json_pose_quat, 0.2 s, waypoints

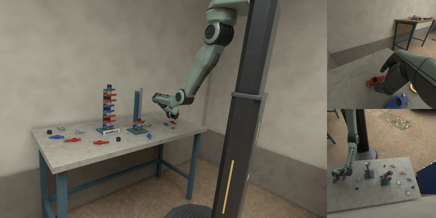R 529 -402 802, 25 -52 -82, -90 -43 0, 25, tips 20 26 149, 20 87 150, 8 52 89, -13 48 79. Base. Camera -264 945 1205, 54 -81 -21, -82 -57 9
{"arm": {"position": [0.529, -0.402, 0.802], "rotation": [0.160, 0.805, -0.510, 0.257], "gripper": 0.025, "thumb": [0.020, 0.026, 0.149], "index": [0.020, 0.087, 0.150], "middle": [0.008, 0.052, 0.089], "ring": [-0.013, 0.048, 0.079]}, "base": [0.000, 0.000, 0.000]}

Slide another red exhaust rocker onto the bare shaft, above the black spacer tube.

{"arm": {"position": [0.527, -0.403, 0.795], "rotation": [0.159, 0.803, -0.515, 0.253], "thumb": [0.019, 0.026, 0.149], "index": [0.020, 0.086, 0.150], "middle": [0.008, 0.053, 0.089], "ring": [-0.013, 0.048, 0.080]}}
